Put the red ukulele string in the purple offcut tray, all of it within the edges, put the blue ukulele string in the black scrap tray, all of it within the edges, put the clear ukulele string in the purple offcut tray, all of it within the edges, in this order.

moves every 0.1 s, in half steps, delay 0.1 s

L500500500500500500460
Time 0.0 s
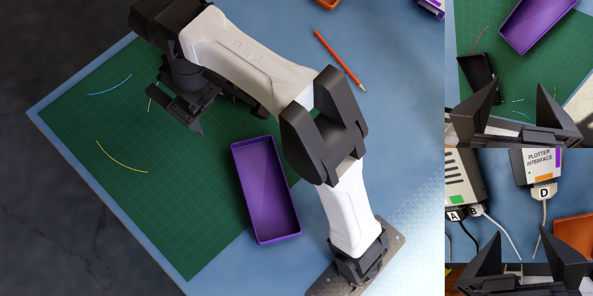C569 R599733463502600497431499428075 L497734355502600499431501427075

L511506505500506500460
L528514513500516502460
L554526523500528502500
L578534535501542504500
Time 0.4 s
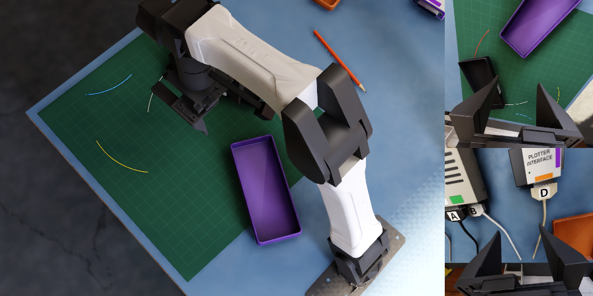C569 R599733463502600497431499428075 L503738358501600499424500435058

L595540543501552504460
L600542548499554506480
L587536541499548506500
L565526528499536504500
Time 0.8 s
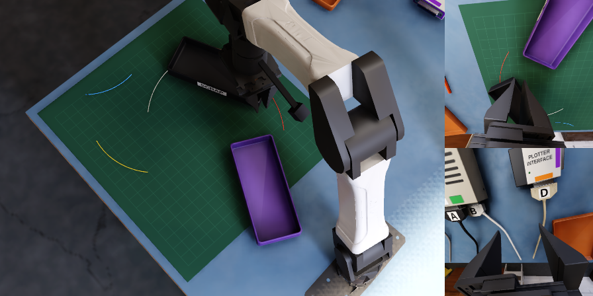C569 R599733463502600497431499428075 L523747368498600499405498468016

L538514513499522504500
L518504504
L504500499500504502500
hold
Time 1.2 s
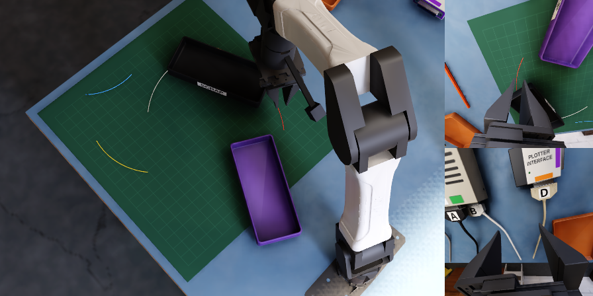C569 R599733463502600497431499428075 L527748369498600498404497474016

hold
L498512500
L498534500
L501546496500502500500
L499548494
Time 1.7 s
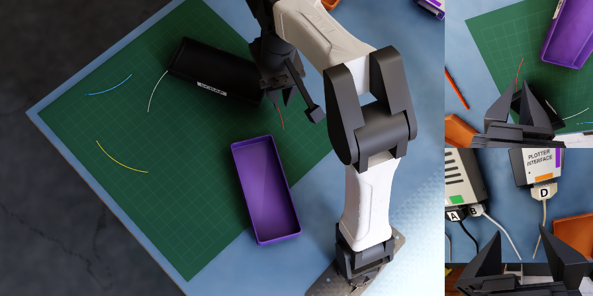C569 R599733463502600497431499428075 L527752369497600499404497474016

L503540495
L503532497
L500522498
hold
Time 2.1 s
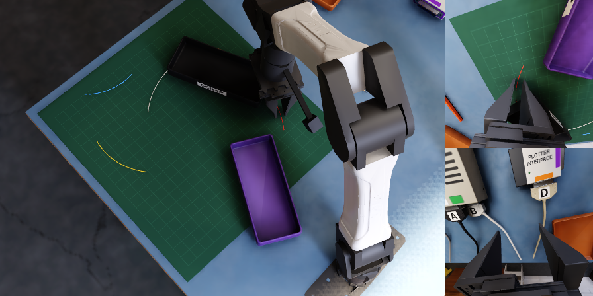C569 R599733463502600497431499428075 L527758369497600499403497474016

hold
L500514498500500500484
hold
L501500502
L499482504
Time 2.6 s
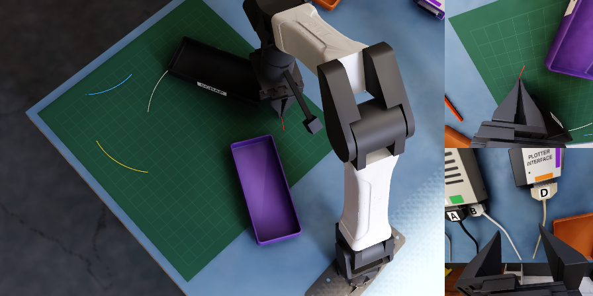C569 R599733463502600497431499428075 L527758369497600500403498474000

L496468509
L492462515
L493458513
L498454508
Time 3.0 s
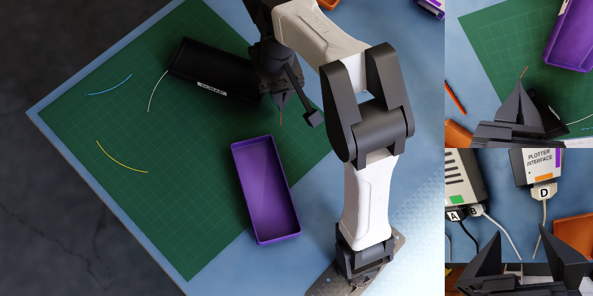C569 R599733463502600497431499428075 L526751370498600499403498474000

L502452492
L507448481
L511448478
L507452479
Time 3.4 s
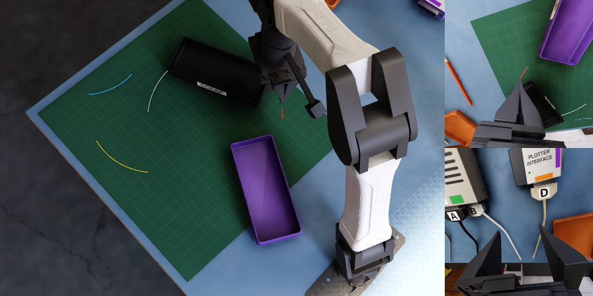C569 R599733463502600497431499428075 L528743368498600499403498474000

L505470487
L501484494
hold
hold
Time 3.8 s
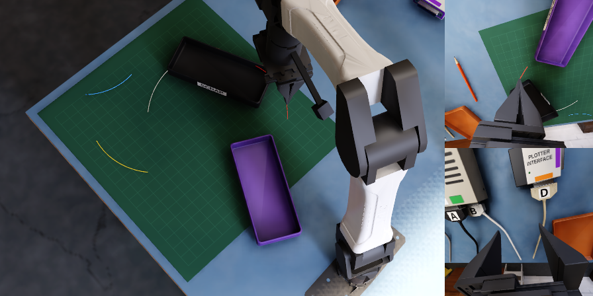C569 R599733463502600497431499428075 L528739366498600499403497475000

hold
L496496481500502500500
L493496459500504500500
L492498428500508502500
L489498405500510502500
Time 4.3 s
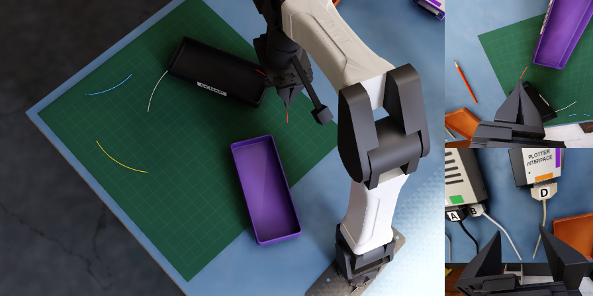C569 R599733463502600497431499428075 L528738361498600499403498476000

L485500388500512500500
L482504383502512500500
L481510379502514500500
L483518379500514500500
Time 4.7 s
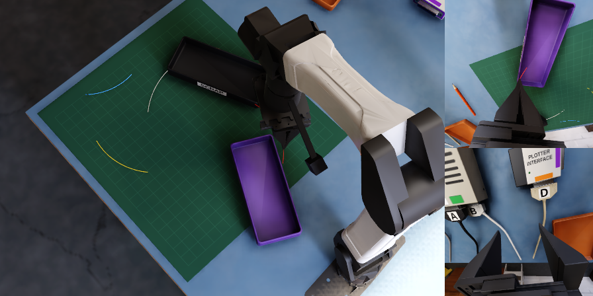C569 R599733463502600497431499428075 L525739339497600499401497484000

L489538407500510500500
L495558443502506500500
L498572475502504500500
L500572490
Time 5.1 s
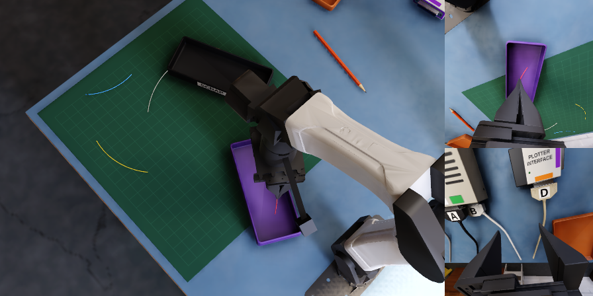C569 R599733463502600497431499428075 L522747322497600499401497490000

L502556500
L501538502
L500520500
hold
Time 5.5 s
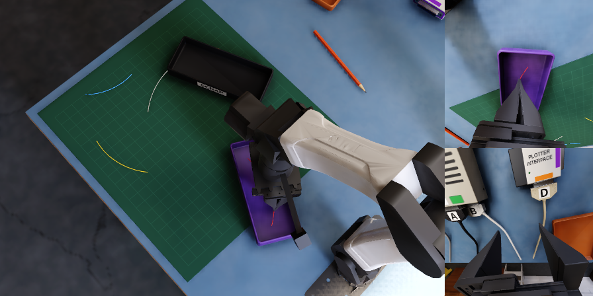C569 R599733463502600497431499428075 L522757322496600500401496491000

hold
hold
L502504499500500498510
L502504499500500498507
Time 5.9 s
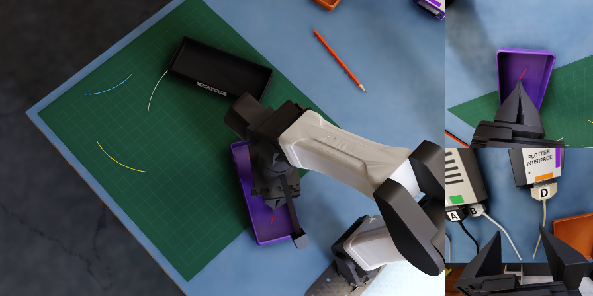C569 R599733463502600497431499428075 L522757322496600500401496491002

L502500499
L502482500
L499460504
L484436515500506500500
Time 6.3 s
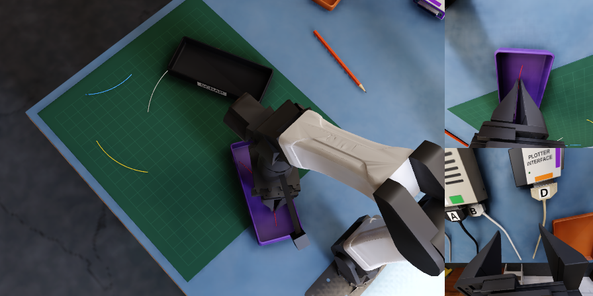C569 R599733463502600497431499428075 L522755322497600499400497491004

L467428527502514500500
L443450550501528502500
L424480569500540502500
L415500574498546501500
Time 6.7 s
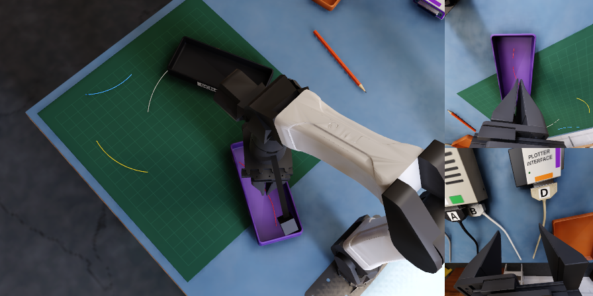C569 R599733463502600497431499428075 L514744329495600501400495505004

L414504578497548503500
L409504579499548506500
L408504579499548506500
L403504580497550505500
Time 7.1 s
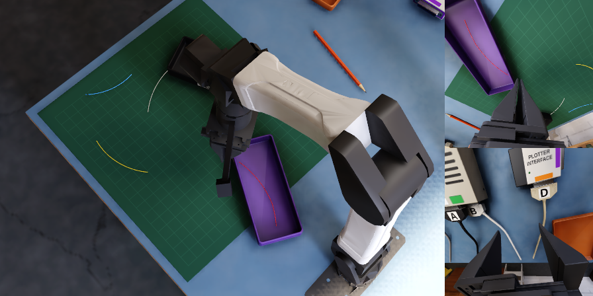C569 R599733463502600497431499428075 L496745344493600501407493536004

L402504584497550503500
L404506586495548503500
L404508584495548505500
L405508580495548505500
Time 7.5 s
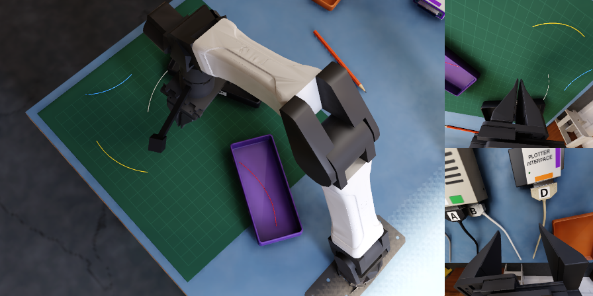C569 R599733463502600497431499428075 L476745362490599503425491566004

L408508577495548505500
L410508576495546505500
L418508567494540507500
L437508551500532510500
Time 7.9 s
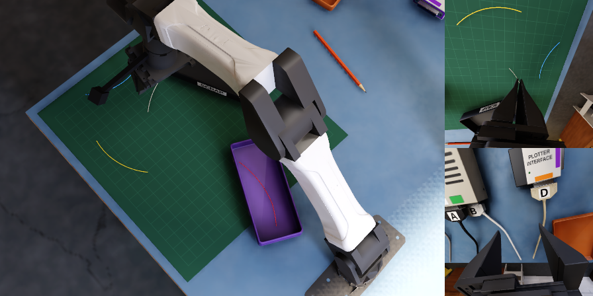C569 R599733463502600497431499428075 L458745378486599505451489586004

L460510530502522511500
L481508510501512506500
L488504506
hold
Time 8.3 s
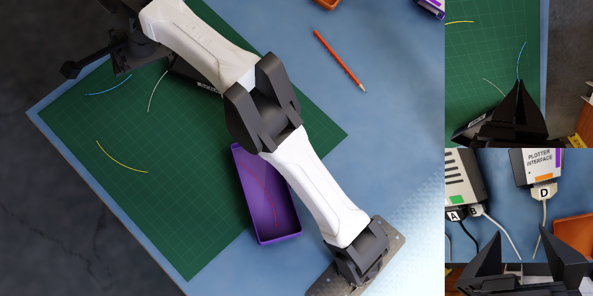C569 R599733463502600497431499428075 L451746384481598509464484592004

hold
L497518495498500500521
L497534495497502497500
L496550493492502492500
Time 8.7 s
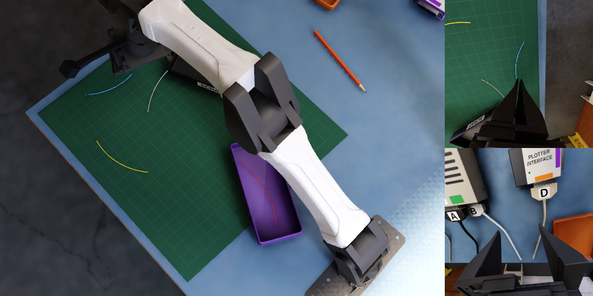C569 R599733463502600497431499428075 L450748385481598509464485592023

L495548497490502489500
L496540499
L500530500497500495500
L500522500499500498500
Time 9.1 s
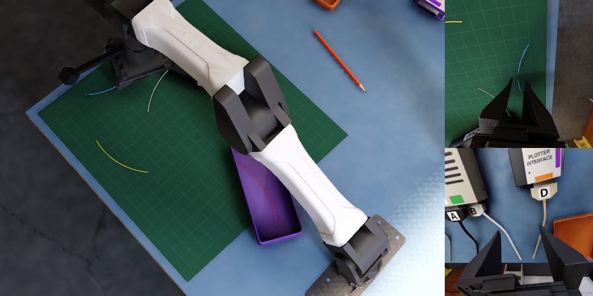C569 R599733463502600497431499428075 L450756384486599504465491593025

L498522500
L497520495
hold
hold
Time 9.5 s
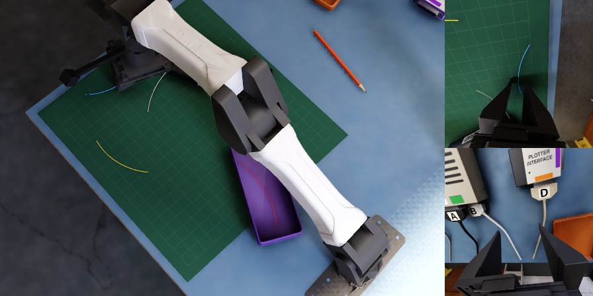C569 R599733463502600497431499428075 L450757384486599504465491593025

L500528498499500498475
hold
L497504505502500499500
L495476511506500501500
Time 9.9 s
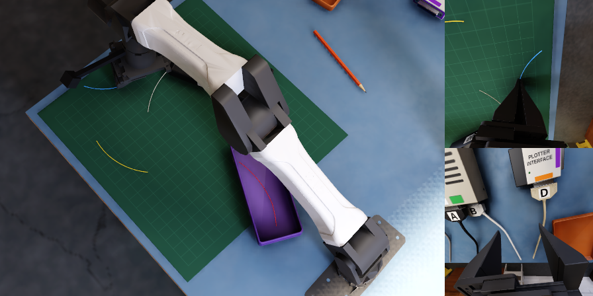C569 R599733463502600497431499428075 L451757383486599502464493593000

L500450498505500503500
L512442482
L525450471500500498500
L532464470499500496500
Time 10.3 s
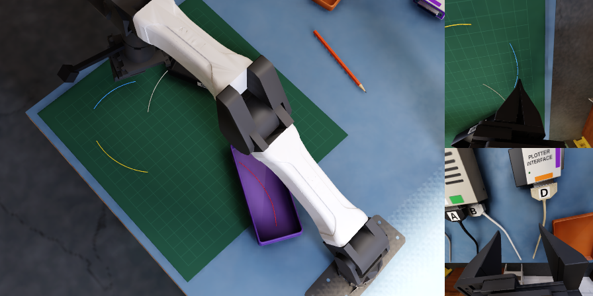C569 R599733463502600497431499428075 L452748382485599504464491593000

L520480476501500496500
L508488492
hold
hold
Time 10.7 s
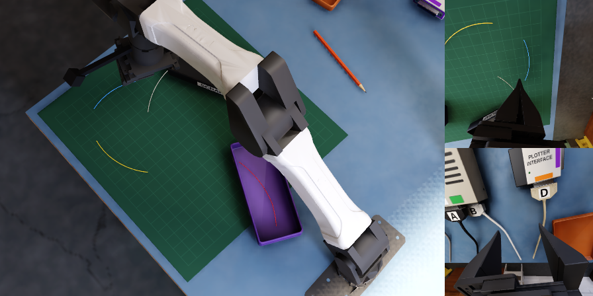C569 R599733463502600497431499428075 L455745378487599503464493593000

L486502515505496503516
L475510527507490504500
L471534526506490501500
L482558516501494496500
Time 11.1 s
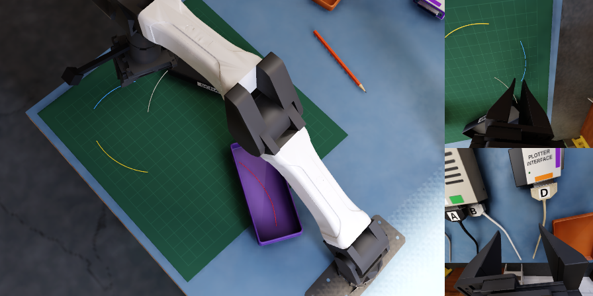C569 R599733463502600497431499428075 L452746382484599506461489591016

L493560504497496493500
L499546504497500493500
L498530501499500496500
L498524501
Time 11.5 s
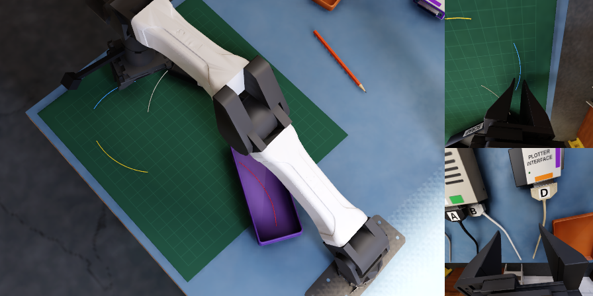C569 R599733463502600497431499428075 L451756383488599504459491591016

L498516500
hold
hold
L500520500500500498484
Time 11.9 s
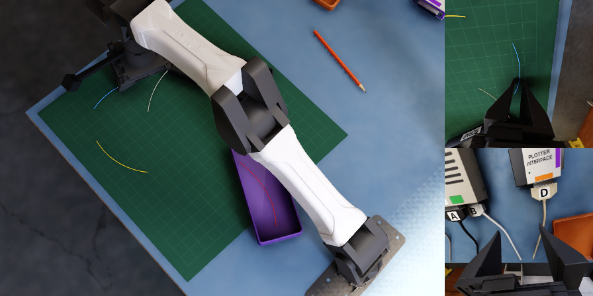C569 R599733463502600497431499428075 L450757383487599504459491591016

L500526500
L498526501
L495522505
L495500503502498500500
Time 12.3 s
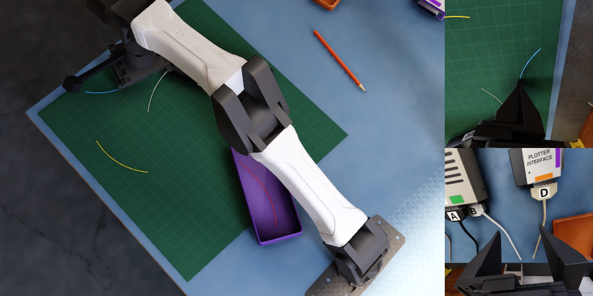C569 R599733463502600497431499428075 L451757382487599503459492591000

L499472504503498503500
L502448492505498503500
L512434484
L526440477502500500500
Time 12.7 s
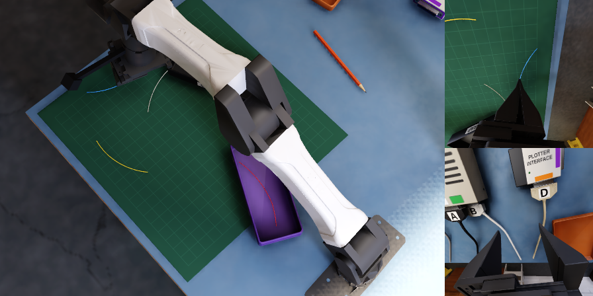C569 R599733463502600497431499428075 L452750381487599504459490591000

L530458470499500498500
L525480479499502496500
hold
hold
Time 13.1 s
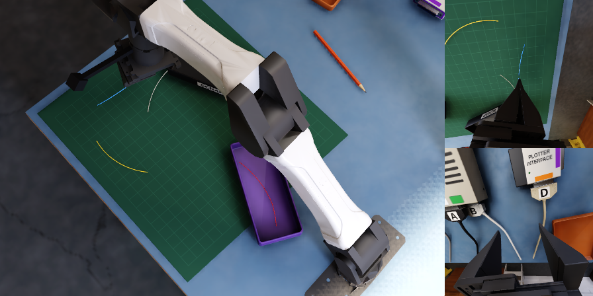C569 R599733463502600497431499428075 L456745377488599504459492591000

L500496500
L502494500502498500500
L509492504502484499500
L517490506505466497500
L533486516511442498500
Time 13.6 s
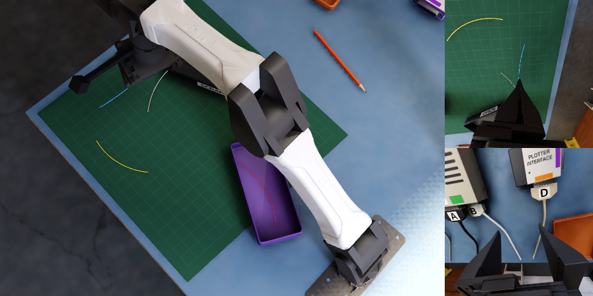C569 R599733463502600497431499428075 L458744377489599503449491586000

L548488522515420499500
L560492522519406498500
L565494519520398494500
L564496517518398492500
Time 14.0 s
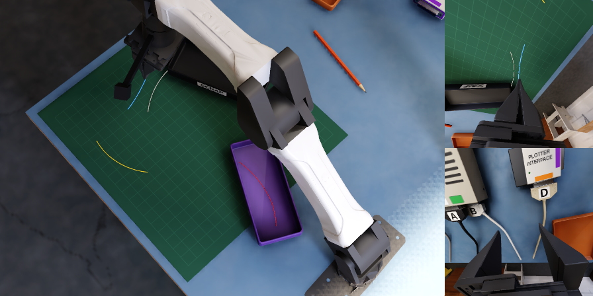C569 R599733463502600497431499428075 L469742381487599507409485539000

L561496520518396492500
L562496523517396490500
L567500522513396487500
L567502522511398486500
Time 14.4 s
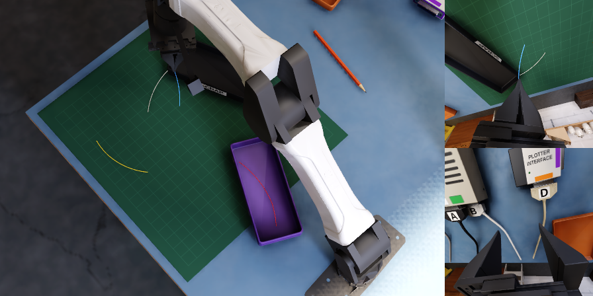C569 R599733463502600497431499428075 L481741385487599509406491467000

L567508522509400486500
L561522519504406484500
L551536518498418483500
L532550514495448486500
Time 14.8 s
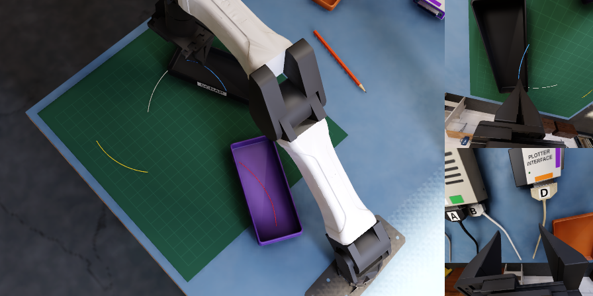C569 R599733463502600497431499428075 L493746389493600504445500417000

L515562508492480492500
L504560501493496494500
L502548500
L504528501
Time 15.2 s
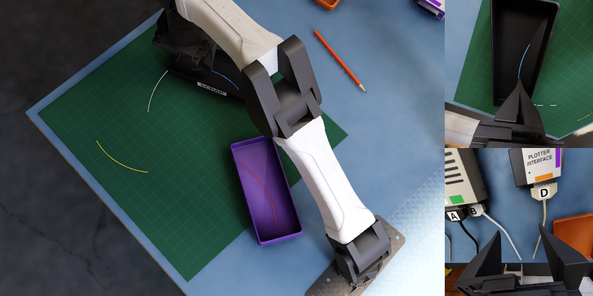C569 R599733463502600497431499428075 L494755389497600501453499412000

hold
L503508503
hold
L502508500498500500510
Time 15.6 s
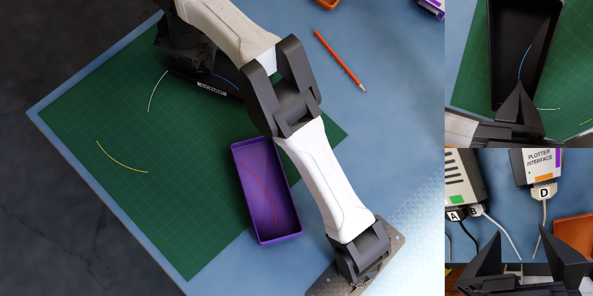C569 R599733463502600497431499428075 L494756389497600500453499412000

L502506500500500500507
hold
hold
hold
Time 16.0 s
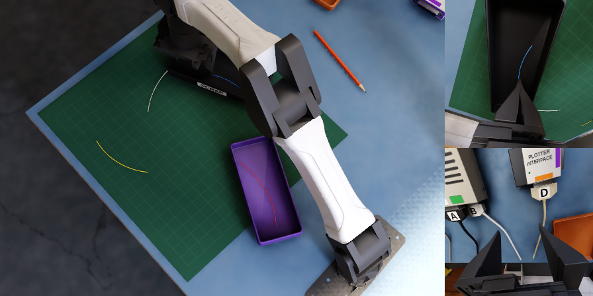C569 R599733463502600497431499428075 L494757389497600501453499412004

hold
L502498500
L502478500
L498456500500496500500
L484436500506472501500
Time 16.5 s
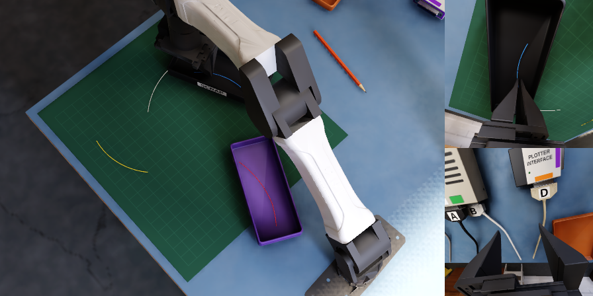C569 R599733463502600497431499428075 L494755389497600500453498412004

L471436499510446502500
L454462493508418500500
L445488491507400497500
L438504492507392496500
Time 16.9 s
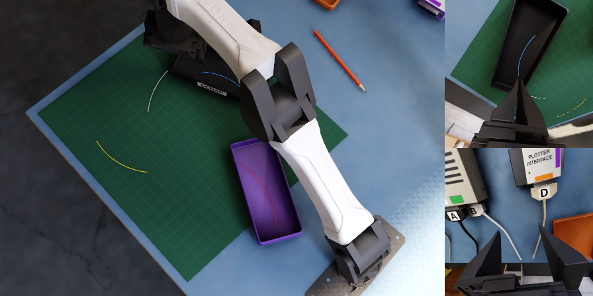C569 R599733463502600497431499428075 L487745389495600504493503400004

L438510492505390495500
L442514493503394495500
L446512493503400495500
L458512494503420495500
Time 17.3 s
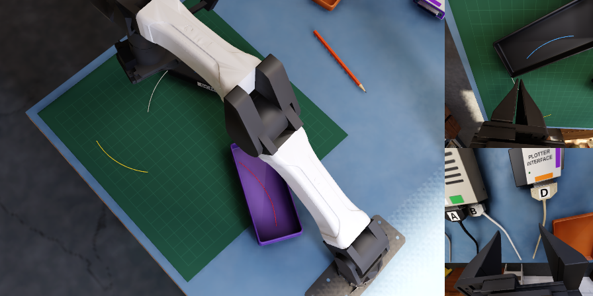C569 R599733463502600497431499428075 L475747387495600503564506423004

L470510495503444497500
L484508496501468496500
hold
hold
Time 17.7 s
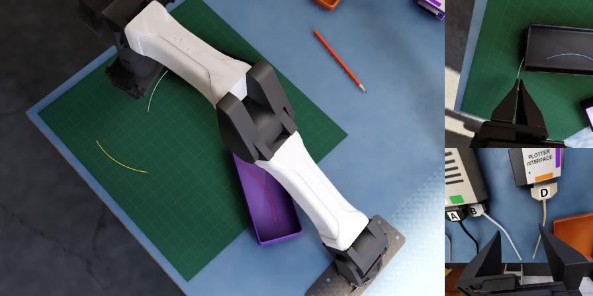C569 R599733463502600497431499428075 L470748386496600502586504449004

hold
L498512500500500500521
L498528500
L499542496499498498500
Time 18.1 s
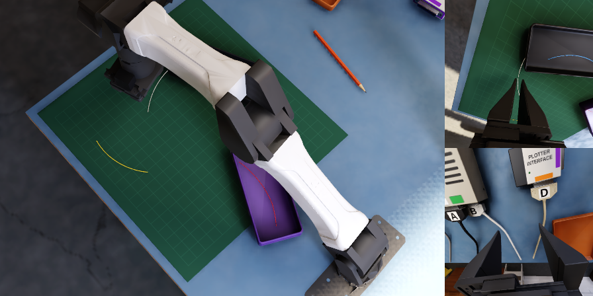C569 R599733463502600497431499428075 L470751386496600502586504449025

L500542498
L496530499500500498500
L496522499
L498520500500500500500
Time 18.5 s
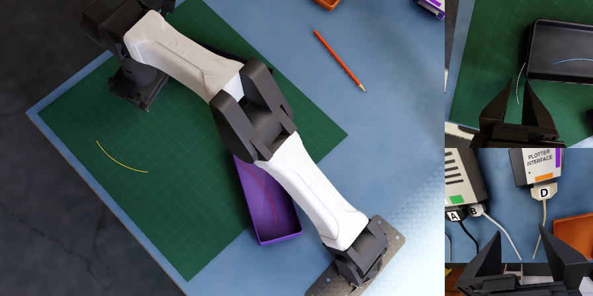C569 R599733463502600497431499428075 L470757386497600501586503449025

L499520496
L501516496
hold
hold
L500518498499500498475
